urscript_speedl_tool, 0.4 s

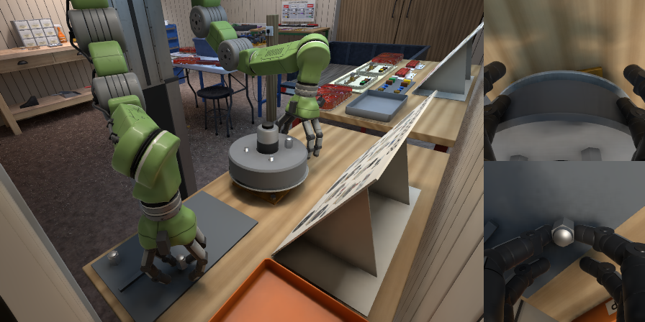R -138 426 311, 0 100 0, 99 0 11, 14, tips 18 -15 146, 18 15 144, -18 23 146, -18 -23 146. L 141 373 679, -13 99 -9, 59 1 -81, 110, tips 19 63 147, 18 -63 146, -18 -64 146, -18 64 146. Base. Camera 450, -3 53 85, 100 5 0

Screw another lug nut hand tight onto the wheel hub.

speedl(in_tool([0.079, 0.098, -0.118, 0.01, -0.01, -0.36]), a=5) # right
rq_move(255) # right
set_thumb([0.000, 0.000, 0.000]) # right
set_index([0.000, 0.000, 0.000]) # right
set_middle([0.000, 0.000, 0.000]) # right
set_ring([0.000, 0.000, 0.000]) # right
speedl(in_tool([0.000, 0.001, 0.000, 0.00, 0.00, 0.00]), a=5) # left
rq_move(32) # left
set_thumb([0.000, 0.000, 0.000]) # left
set_index([0.000, 0.000, 0.000]) # left
set_middle([0.000, 0.002, -0.002]) # left
set_ring([0.000, -0.002, 0.001]) # left
set_base([0.000, 0.000, 0.000])
